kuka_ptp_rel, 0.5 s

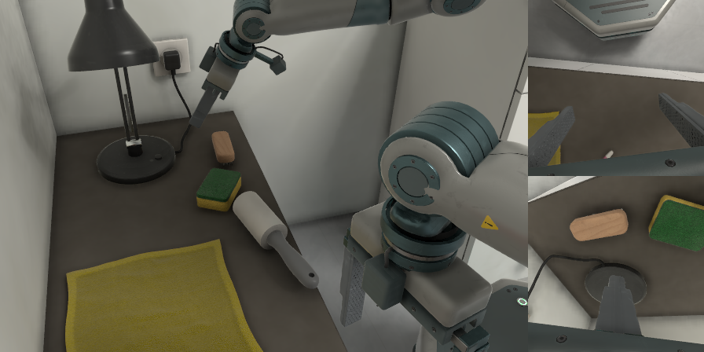R joints -14 28 29 81 22 -55 13, 375 -726 555, 34 -35 -87, 63 77 -7, 0. L joints 32 5 -70 91 32 -98 71, 436 -67 618, 0 0 -100, 0 100 0, 128. Torso joints 702. Camera 712 154 1105, -39 -70 -60, -87 49 -1

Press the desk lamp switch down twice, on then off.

R: PTP_REL {A1 10.06, A2 -5.38, A3 3.26, A4 -11.99, A5 -14.45, A6 11.63, A7 9.34}
L: PTP_REL {A1 -0.02, A2 -0.01, A3 -0.03, A4 0.08, A5 -0.05, A6 -0.05, A7 0.06}
